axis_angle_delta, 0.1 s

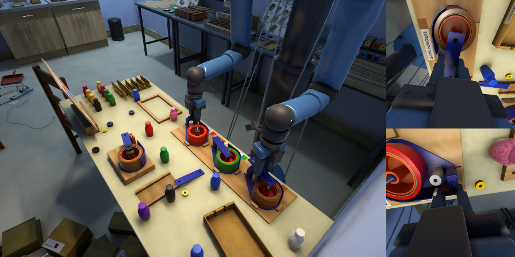R 309 -185 41, 0 0 -100, 0 -100 0, 27. L 352 233 100, 0 0 -100, 97 -26 0, 27. Base. Camera 828 456 694, -47 -59 -66, -78 62 0

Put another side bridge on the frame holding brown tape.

right position: 0.0 0.0 -0.1; rotation: -0.42 0.91 0.02 0.1; gripper: 4.2
left position: 0.0 0.0 0.0; gripper: 0.1
base: 0.0 0.0 0.0
